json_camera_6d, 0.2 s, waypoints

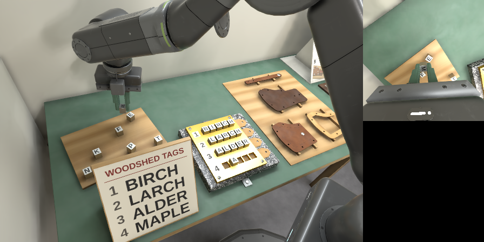R -167 -44 667, -10 67 73, 99 4 10, 17. Base. Camera 554, 10 -67 -74
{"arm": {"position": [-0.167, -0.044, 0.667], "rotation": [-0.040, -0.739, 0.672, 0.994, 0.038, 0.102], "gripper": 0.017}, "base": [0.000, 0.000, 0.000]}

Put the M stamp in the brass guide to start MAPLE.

{"arm": {"position": [-0.056, -0.035, 0.648], "rotation": [-0.641, -0.609, 0.466, 0.760, -0.423, 0.492], "gripper": 0.000}, "base": [0.000, 0.000, 0.000]}
